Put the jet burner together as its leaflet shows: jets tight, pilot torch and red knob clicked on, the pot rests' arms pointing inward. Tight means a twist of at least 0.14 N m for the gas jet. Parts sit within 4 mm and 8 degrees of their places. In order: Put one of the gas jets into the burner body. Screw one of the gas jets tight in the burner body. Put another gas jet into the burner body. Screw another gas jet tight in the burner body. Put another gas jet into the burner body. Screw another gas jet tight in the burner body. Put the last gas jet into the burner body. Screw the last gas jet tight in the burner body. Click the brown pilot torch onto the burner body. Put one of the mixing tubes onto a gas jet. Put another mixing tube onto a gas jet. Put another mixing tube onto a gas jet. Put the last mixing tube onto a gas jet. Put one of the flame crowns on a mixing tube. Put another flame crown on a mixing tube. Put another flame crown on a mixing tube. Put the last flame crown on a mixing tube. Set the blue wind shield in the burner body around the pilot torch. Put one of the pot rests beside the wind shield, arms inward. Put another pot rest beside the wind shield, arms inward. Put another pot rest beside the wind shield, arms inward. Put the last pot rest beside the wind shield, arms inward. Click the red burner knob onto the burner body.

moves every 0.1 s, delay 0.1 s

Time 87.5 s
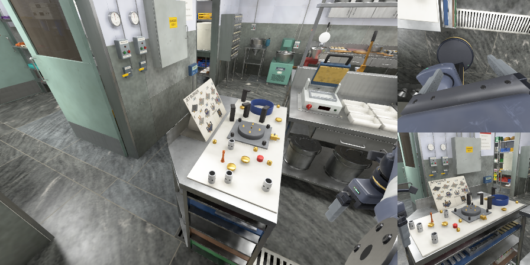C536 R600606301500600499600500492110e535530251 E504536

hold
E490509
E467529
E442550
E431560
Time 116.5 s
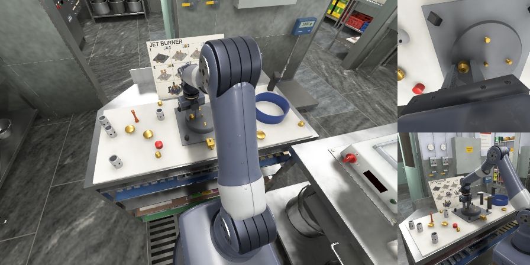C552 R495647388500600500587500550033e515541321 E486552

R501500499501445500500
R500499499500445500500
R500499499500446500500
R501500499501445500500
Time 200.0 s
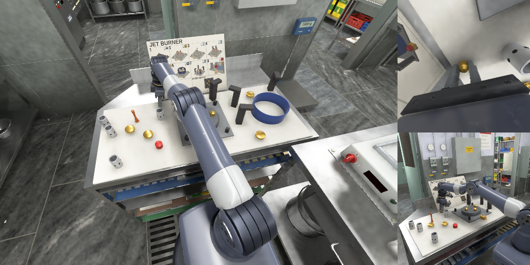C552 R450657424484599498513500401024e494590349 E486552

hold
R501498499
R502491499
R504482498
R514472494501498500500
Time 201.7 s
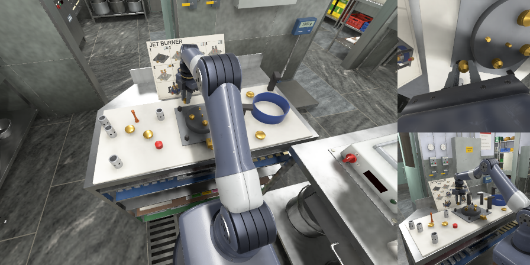C552 R489640409489599489571501430024e515556337 E486552

R534503487500489499500
R526504490500494499500
R516504494
R507502497
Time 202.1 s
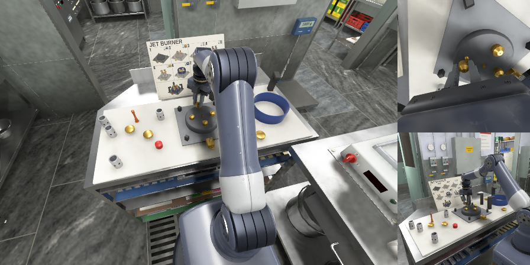C552 R503642404491599487582500443024e520552334 E486552

hold
hold
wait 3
R500501499
R500503499
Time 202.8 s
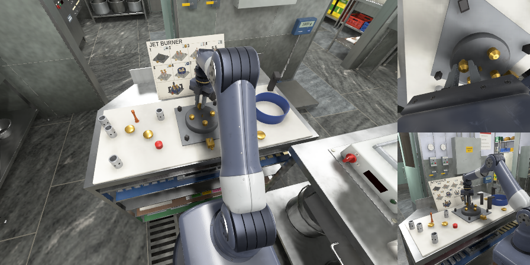C552 R505643404491599487582500443024e521552334 E486552

R501504499
R501504499
R501504499
R501505499
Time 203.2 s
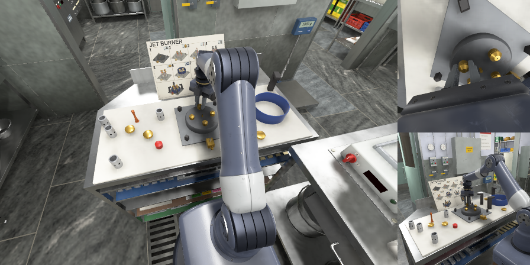C552 R505645404491599487582500443024e521552335 E486552

R501504499
R501502499
hold
hold
R501499499
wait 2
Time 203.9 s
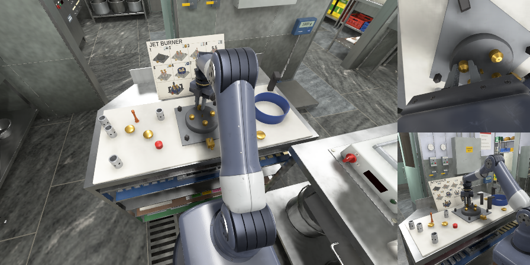C552 R505646404491599487582500443024e521552335 E486552

hold
R501499499500500500516
hold
hold
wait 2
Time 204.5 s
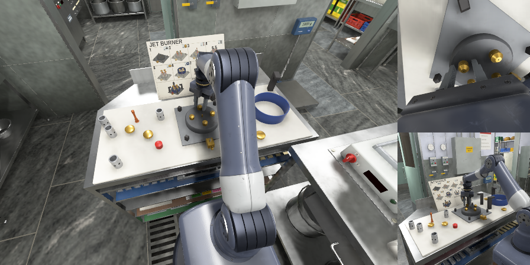C552 R505646404491599487582500443040e521552335 E486552

R500498499502500499500
R501498499503495498500
R501498499504475498500
R500499499504456499500
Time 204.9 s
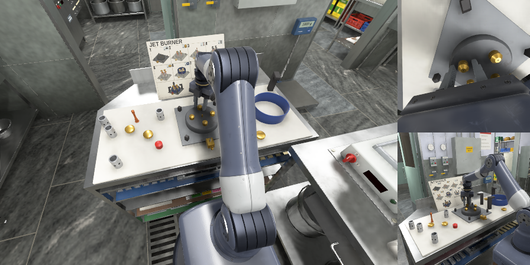C552 R505646404494599489587500451040e521552334 E486552

R500499499504449499500
R501500499505447500500
R501500499505446501500
R501499499504447501500
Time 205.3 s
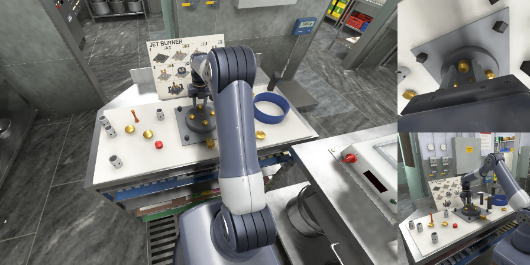C552 R505646404501600494597500526040e519550333 E486552

R500500499504446502500
R500501500503446503500
R501500500502447502500
R501499499501447501500
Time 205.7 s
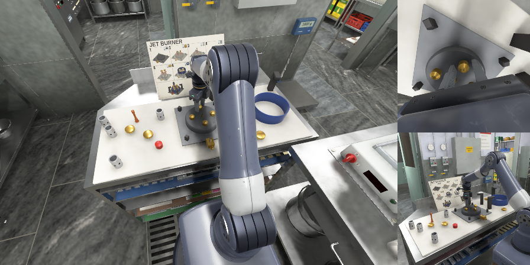C552 R505646404500600499548500588040e519548330 E486552

R501499499501446500500
R501500499501446499500
R500499499500447499500
R500499499500446500500
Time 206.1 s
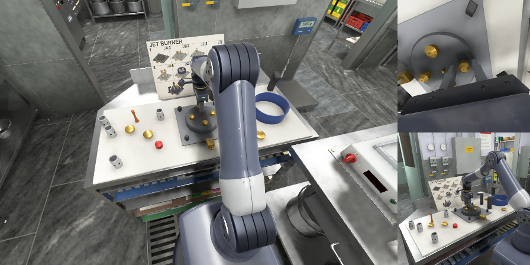C552 R505646404500600500468500595040e519548330 E486552

R500500499500447500500
R501499499501447500500
R501499499501446500500
R501499499500451500460
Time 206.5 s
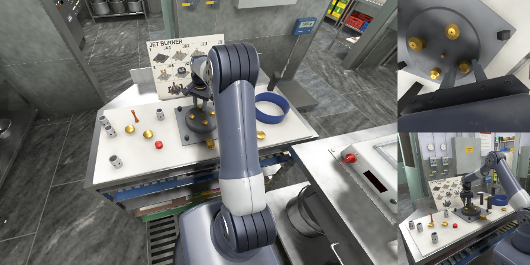C552 R505646404500600500410500543040e519548330 E486552

R500499500500471500500
R500499500500490500500
hold
hold
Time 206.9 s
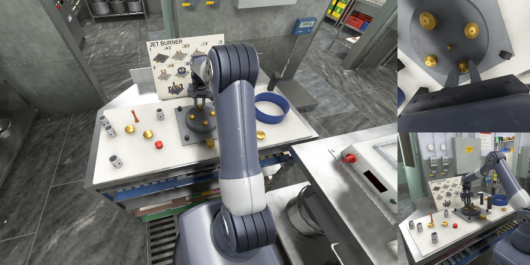C552 R505646404500600500400500507024e519548330 E486552

hold
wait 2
R501500499500523500500
R501500499500546500500
R501500499500553500500
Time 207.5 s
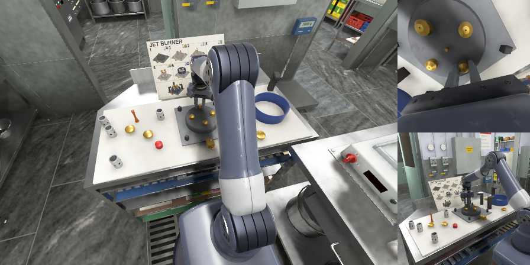C552 R505646404500600500405500531024e519548330 E486552

R501500499500554500500
R501500499500554500500
R501500499500555501500
R501500499500555501500
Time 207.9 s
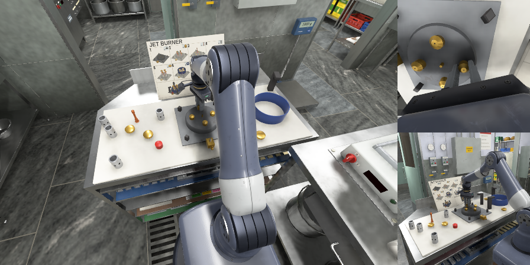C552 R505646404501600500458500591024e519548330 E486552

R501500499499554500500
R501500499499554500500
R501500499500554500500
R501500499500555500500
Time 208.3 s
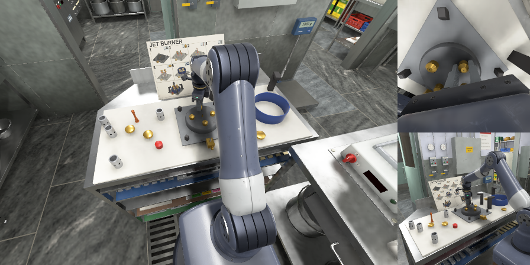C552 R505646404500600500538500593024e519548330 E486552

R501500499499555501500
R501500499499554501500
R501500499500554500500
R501500499500554500500
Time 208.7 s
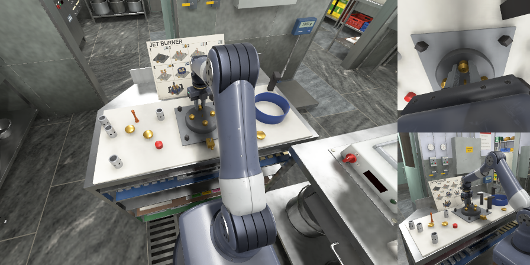C552 R505646404500600500594500535024e519548330 E486552

R501500499499555501500
R501500499499554501500
R501500499500553500500
R501500499500554500500
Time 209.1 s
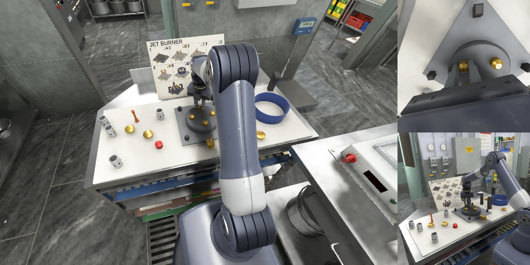C552 R505646404500600500589500455024e519548330 E486552

R501500499500554500500
R501500499500555500500
R501500499500554501500
R502500499500554501500
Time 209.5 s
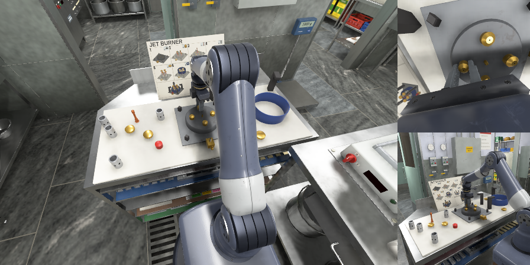C552 R505646404500600500528500404024e519548330 E486552

R502500499499554500500
R502500499499554500500
R501500499499555500500
R501500499499554500500
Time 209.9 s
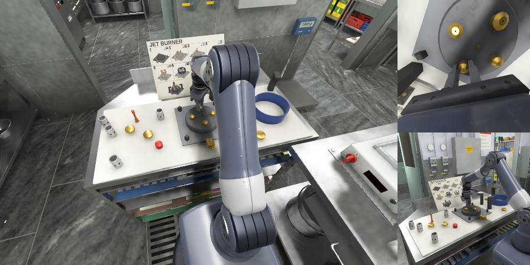C552 R505646404500600500448500414024e519548330 E486552

R501500499499551500510
R501499499500531500509
R501499499
R501499499500501500500
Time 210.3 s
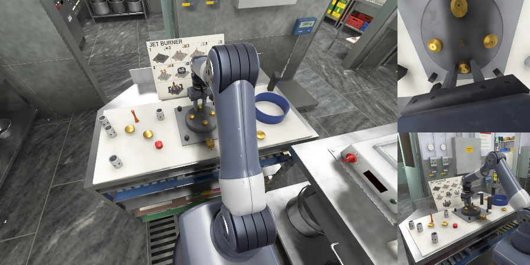C552 R505646404500600500409500458033e519548330 E486552

R500499499500496500500
R500499499500477500500
R500499499500456500500
R501499500500447500500
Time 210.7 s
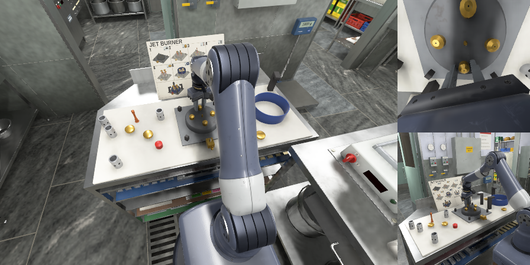C552 R505646404500600500422500437033e519548330 E486552

R501499499501447500500
R501499499501446500500
R500499499500445500500
R500499499500445500500
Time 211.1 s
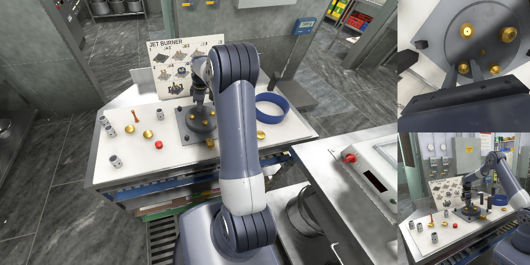C552 R505646404500600500492500400033e519548330 E486552

R500500499500445500500
R501499499501445500500
R501499500501445500500
R501499499500445500500
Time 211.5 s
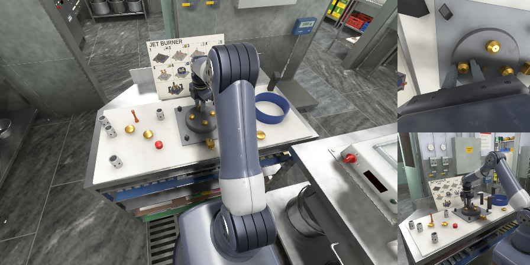C552 R505646404500600500568500427033e519548330 E486552

R501500499500445500500
R501499499500446500500
R500499499500446500500
R500499499501446500500
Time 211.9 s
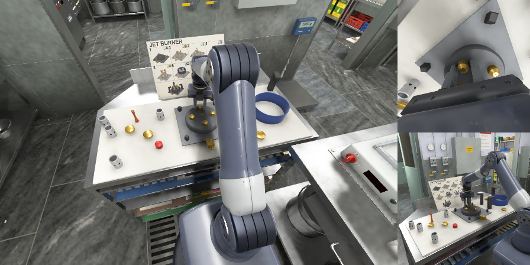C552 R505646404500600500600500501033e519548330 E486552

R501500499501445500500
R501499499501445500500
R501499500500445500500
R500499500500446499500
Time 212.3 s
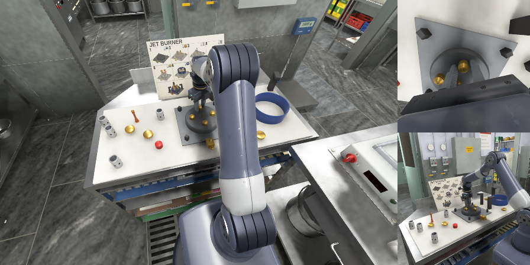C552 R505646404500600500567500575033e519548330 E486552

R500500499501445500500
R500500499501446500500
R501499499501446500500
R501499499500445500500
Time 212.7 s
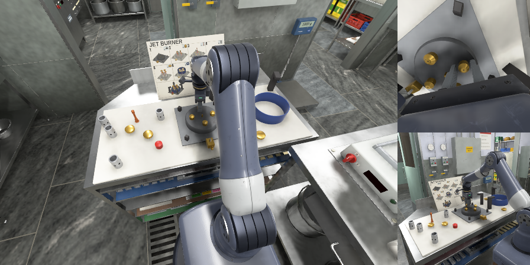C552 R505647404500600500491500600033e519548330 E486552

R501499499500445500500
R501499499501445500500
R500499499501446500500
R500499499501446500500
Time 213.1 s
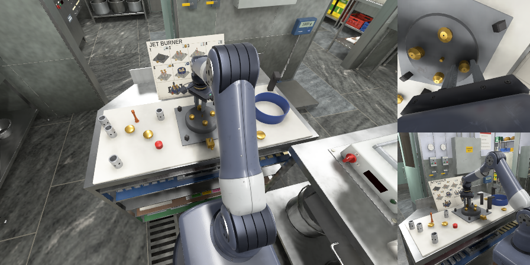C552 R505646404500600500420500560033e519548330 E486552

R500499500501449500500
R501499499500468500500
R501499499500488500500
hold
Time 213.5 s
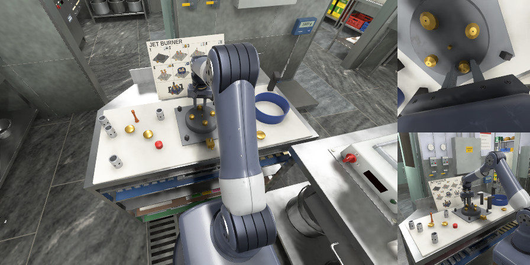C552 R505646404500600500400500506033e519548330 E486552

R501500499500500500467
hold
hold
hold
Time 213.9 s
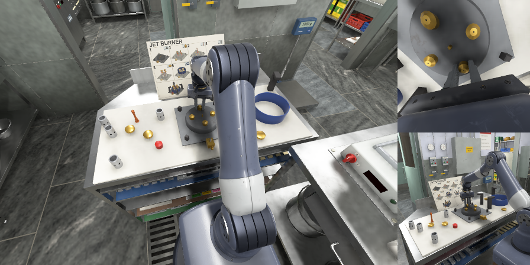C552 R505647404500600500400500505024e519548330 E486552

hold
hold
R501499499500524500500
R501499499500547500500
R501499499500554500500
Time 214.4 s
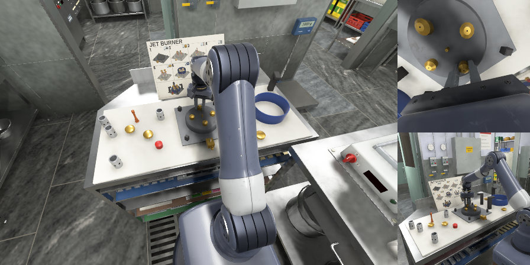C552 R505647404500600500404500529024e519548330 E486552

R502499499500555500500
R502499499499555500500
R502499499499554500500
R502499499499554500500
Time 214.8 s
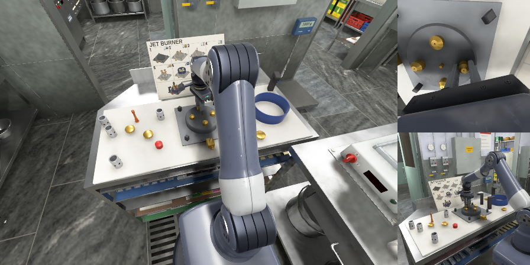C552 R505647404500600500456500590024e519548330 E486552

R502499499499554500500
R502499499499554500500
R502499499499555500500
R502499498499555500500
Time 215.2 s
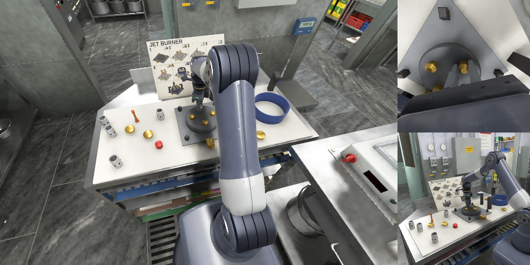C552 R505647404500600500536500593024e519548330 E486552

R502499498499555501500
R502499498499555501500
R502499498499555501500
R502499498499555501500
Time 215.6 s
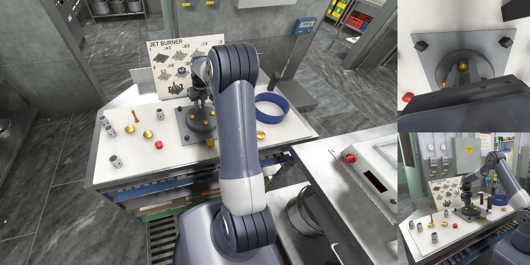C552 R505647404500600501593499536024e519548330 E486552

R501499498499554501500
R501499498499556501500
R501499498499554501500
R501499498499555501500
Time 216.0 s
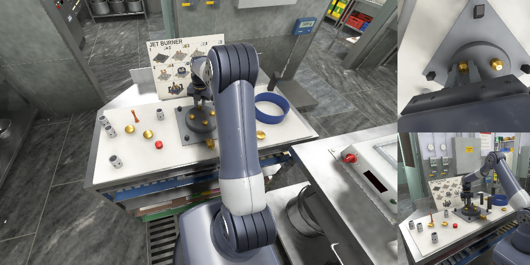C552 R505647404501600500590499455024e519548330 E486552

R501499498499555501500
R501499498500555501500
R501499499500554501500
R501499499500554501500
